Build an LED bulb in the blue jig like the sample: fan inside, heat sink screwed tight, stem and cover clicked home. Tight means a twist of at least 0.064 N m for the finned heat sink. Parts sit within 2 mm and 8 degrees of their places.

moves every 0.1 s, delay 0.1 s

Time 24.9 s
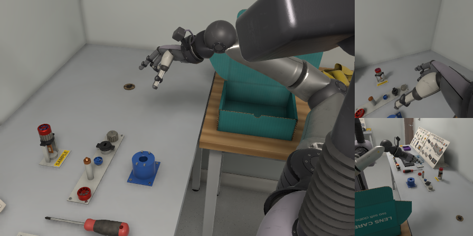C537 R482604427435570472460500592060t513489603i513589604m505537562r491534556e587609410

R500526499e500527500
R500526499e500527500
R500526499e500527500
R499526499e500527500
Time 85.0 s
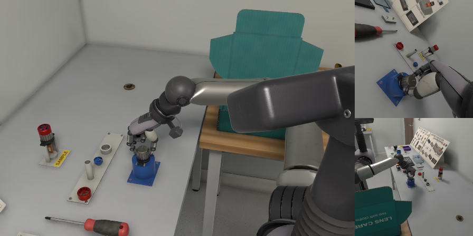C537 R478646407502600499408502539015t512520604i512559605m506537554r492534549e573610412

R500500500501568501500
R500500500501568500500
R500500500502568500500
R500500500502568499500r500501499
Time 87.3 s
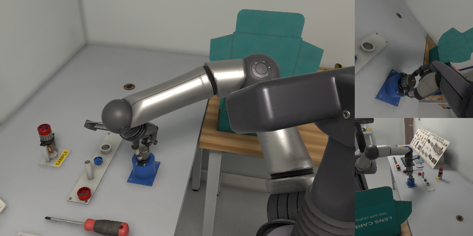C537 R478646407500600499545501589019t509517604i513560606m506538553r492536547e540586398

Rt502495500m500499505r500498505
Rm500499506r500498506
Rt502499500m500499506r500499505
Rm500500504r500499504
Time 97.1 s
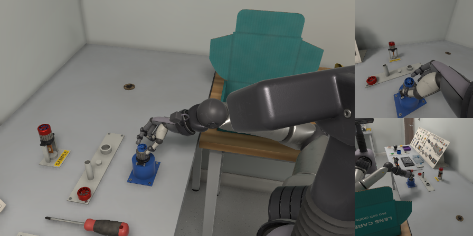C537 R479643408438569463449500586020t512516605i513562606m506537560r492533554e589640409

hold
Rm500500501
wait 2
R494492495500504500500t501495500i500506500
R486486488500508501500
R472487477499513502500t500496500
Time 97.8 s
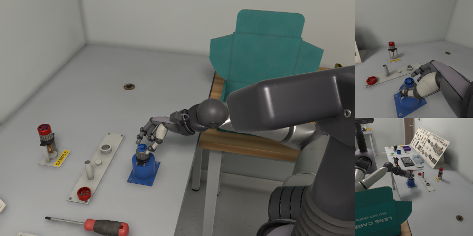C537 R478641407437569465451500587024t513514605i513565606m506537562r492534555e587636410

R459493467499516502500
R450499461499519502500e437416507
R448503459500520503500
R450511462500519504500
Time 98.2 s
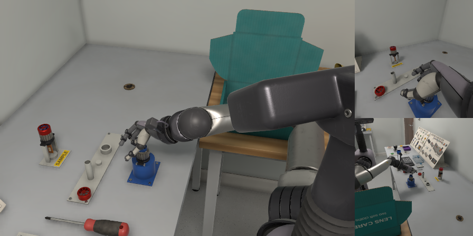C537 R464639398430568477469500595028t513512605i513568606m506537562r492534555e568610413

R456520466499518504500
R468530476499515503500
R479537485499512502500
R488538493500508502500e461509495
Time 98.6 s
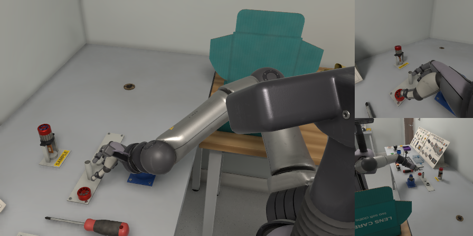C537 R450647388425565492489500599028t513511605i513568606m506537562r492534555e543599407

R493534496500506502500e472521502
R497522498500504501500e484521505
R499511499e493514504
hold
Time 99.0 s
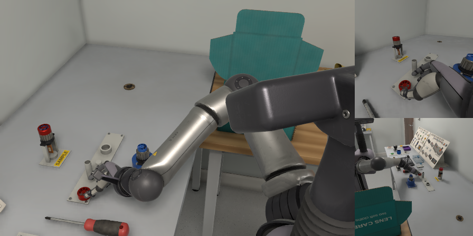C537 R447657387423564497496500600028t513512605i513568606m506537562r492534555e536605408

R500500499
hold
hold
R497503498
R494507497e492509500
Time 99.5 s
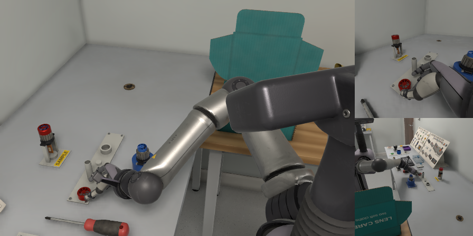C537 R447658387423564497497500600028t513512605i513568606m506537562r492534555e535605408

R491510497e489512500
R491510498e491512501
R494507498e493508500
hold
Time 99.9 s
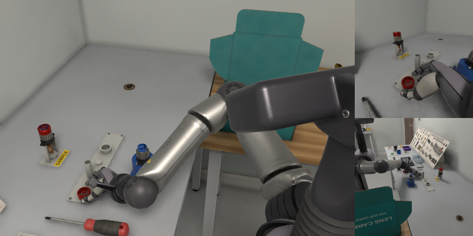C537 R444661386423564497497500600028t513512605i513568606m506537562r492534555e532609408

hold
Rt500506500i500496500
Rt500512500i500488500
Ri500488500
Rt500506499i500493499
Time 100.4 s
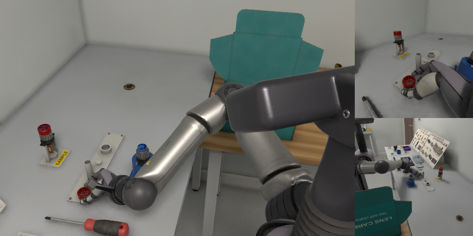C537 R444662386423564497497500600018t513518605i513561606m506537562r492534555e532609408

Ri500495499
Rt501509498i501490498m500500499r500500499
Rt501514496i502486496m500500497r500500497
Rt501515496i502485496
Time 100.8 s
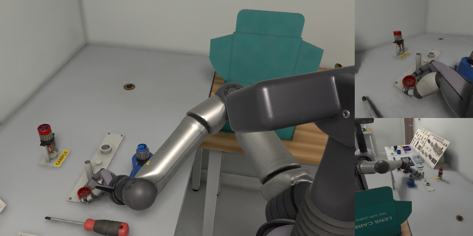C537 R444662386423564497497500600016t513519605i512559606m506537561r492534554e532609408

R500498499t501515496m500500497
R500494499m500500497r500500498
R500489499r500500498
R500486499
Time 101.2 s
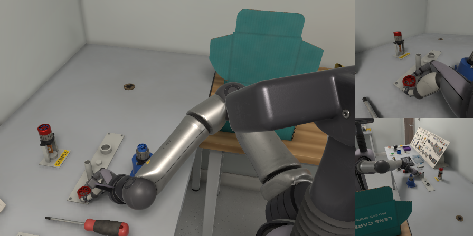C537 R444660386423564497497500600016t513519604i512559605m506537557r492534551e532608408

R500486499m500500497r500500498
R500490499
hold
Rm500501498r500501498
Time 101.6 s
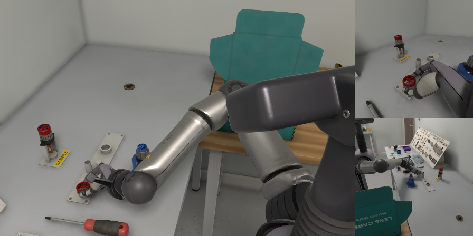C537 R444657386423564497497500600016t513519604i512559605m506537554r492534549e533607408

hold
hold
R500487499501498500500
R502475501501495500500r500501499
R511464507500490500500
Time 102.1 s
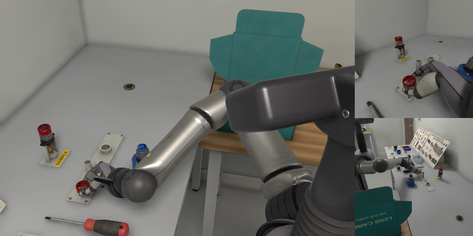C537 R444653386424564496495500600016t513519604i512559605m506538553r492535547e535606408

R522461514500486500500
R536467523500483500500
R545475528500482500500
R550482531500482500500
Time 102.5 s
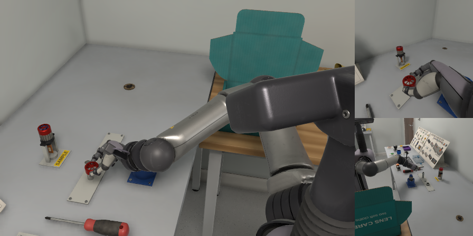C537 R455642393426565482477500597016t513519604i512559605m506538553r492536547e559609413

R551485531500482501500
R550486530500482501500
R547489529501483501500
R537496523501486500500
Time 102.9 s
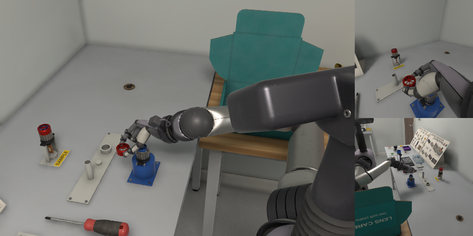C537 R472637404431564467457500590016t513519604i512559605m506538553r492536547e584630411

R525504516501490500500
R513506508
hold
hold
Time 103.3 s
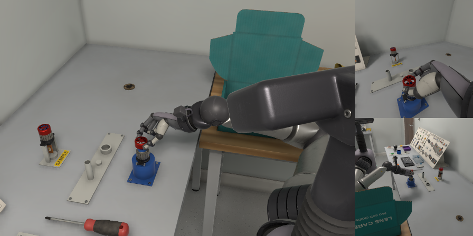C537 R479638408434564461449499586016t513519604i512559605m506538553r492536547e590639408

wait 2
R499501500
R498503500499500499500
R498505500
R499507500
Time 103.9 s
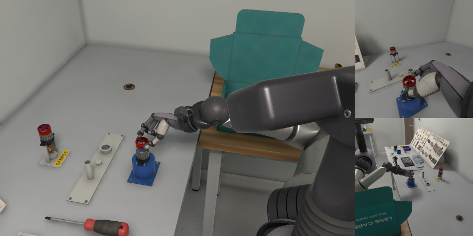C537 R479639408434564461449500586016t513519604i512559605m506538553r492536547e590639408

R500508499
R500508499
R499507499
R499507499
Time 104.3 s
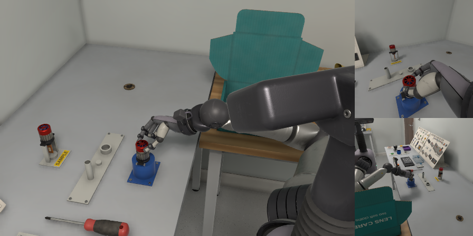C537 R479642408434564461449501586016t513519604i512559605m506538553r492536547e591640407

R499506499
R500506499
hold
Rt499515497
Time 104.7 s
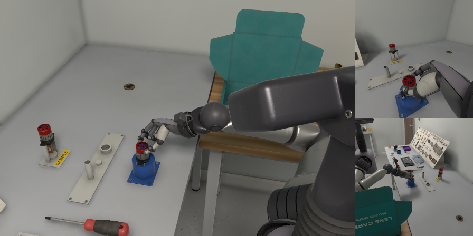C537 R479643408434564461449500586016t513519604i513559605m506538553r492536547e592640407

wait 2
R498501499
R498498499
R498497499
R499496499
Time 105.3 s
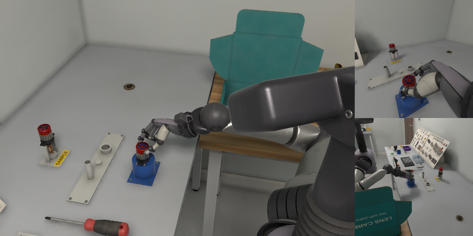C537 R479643408434564461449500586016t512519605i513559605m506538553r492536547e591640407

hold
R499497500
hold
hold
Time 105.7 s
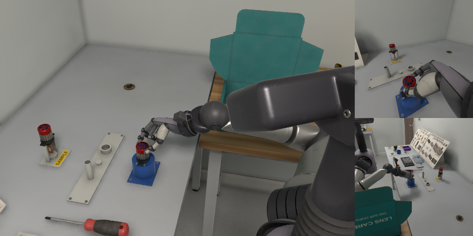C537 R479642408434564461449501586016t511519605i512559605m506538553r492536547e591640407

hold
R500502499
R500504499t501511498i502489498
Rt500504499i500496499
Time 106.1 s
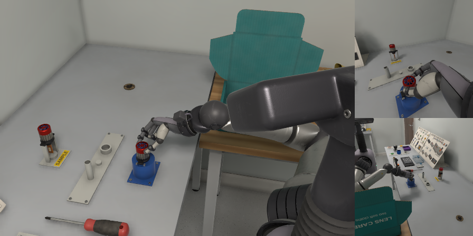C537 R479643408434564461449501586017t512519605i512559605m506538553r492536547e591640407

R499503499t500499500i500501500
Rt500498500i500502500
Rt499497500i500503500
R499500499t500496500i500504500
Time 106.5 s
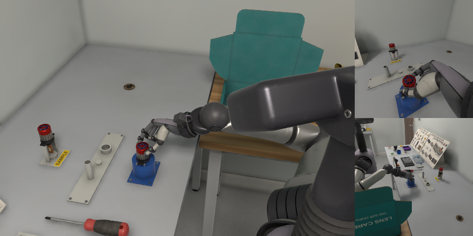C537 R479644408434564461449501586020t512516605i512561605m506538553r492536547e591640407

Rt500494500i500505500m500499504r500499504
Rt500496500m500498506r500498505
Rt501498500m500499506r500498506
Rt501500500m499500505r500499505
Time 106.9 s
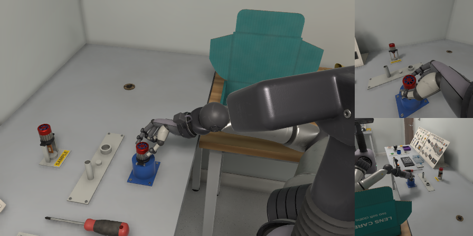C537 R479644408434564461449501586026t512512605i512566605m506536558r492534551e591640407

R501498500m499501504
R506489503r500500502
R513479508t500497500i500504500
R522467513t500494500i500507500r500500501
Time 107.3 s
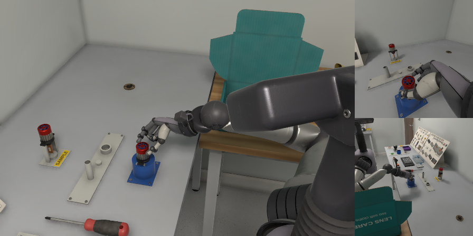C537 R481639410434564461449501586029t512511605i512568606m505537562r492534555e592641407

R529461516
R529462515
R523469512
R514481507
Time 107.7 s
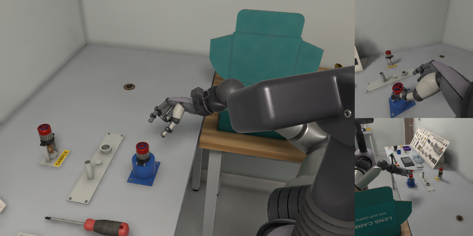C537 R491627415434564461449501586036t512506605i512573605m505537562r492534555e593643405

hold
hold
hold
hold
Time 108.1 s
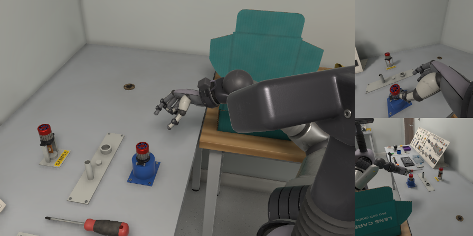C537 R492626415434564461449501586036t512506605i512573605m505537562r492534555e593643405

hold
hold
hold
hold
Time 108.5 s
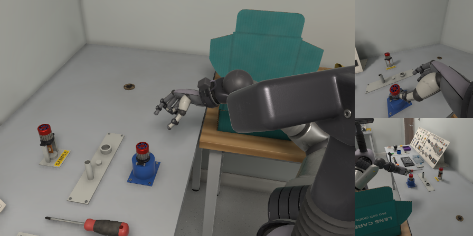C537 R492626416434564461449501586036t512506605i512573605m505537562r492534555e593643405

hold
hold
hold
hold
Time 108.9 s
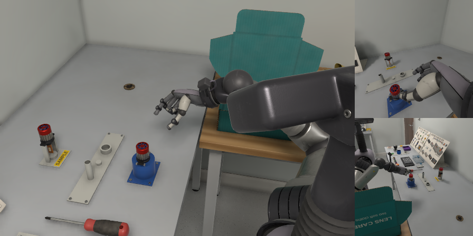C537 R492626416434564461449501586036t512506605i512573605m505537562r492534555e593643405

done
